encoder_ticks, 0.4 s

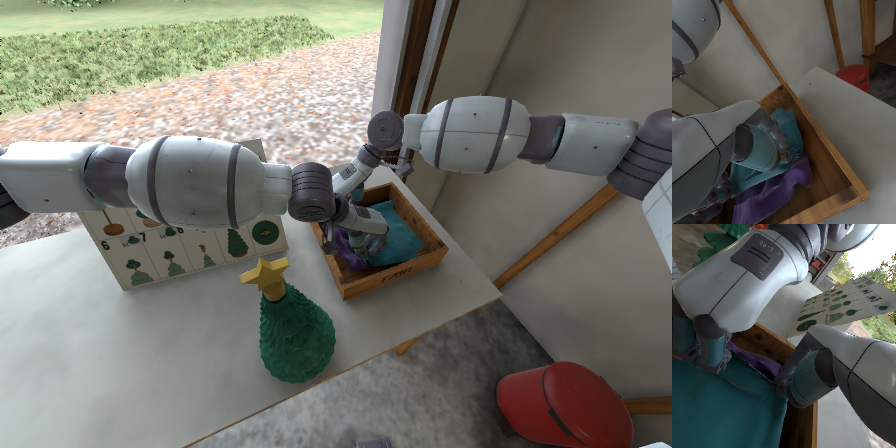R joints 111 50 -96 102 115 -56 -60, 653 -113 64, 0 1 -100, -19 98 1, 0, tips 20 47 152, 30 59 154, 4 58 153. L joints 116 28 -105 119 66 -42 20, 529 -141 58, 1 0 -100, -18 98 0, 0, tips 25 -61 151, 29 -80 153, 4 -62 155. Torso joints 418. Base. Head -10 50. Camera 218 -13 565, 63 -12 -77, -18 -98 0
3311,2612,956,3212,3355,1406,1362,0,20,47,152,30,59,154,4,58,153,3365,2366,853,3407,2803,1572,2278,0,25,-61,151,29,-80,153,4,-62,155,418,0,0,2048,1930,2622

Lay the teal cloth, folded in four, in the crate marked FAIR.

3308,2610,957,3210,3351,1410,1362,0,25,79,138,28,38,143,7,50,148,3362,2368,851,3408,2798,1573,2279,0,26,-88,137,29,-65,149,7,-49,148,418,0,0,2048,1930,2622
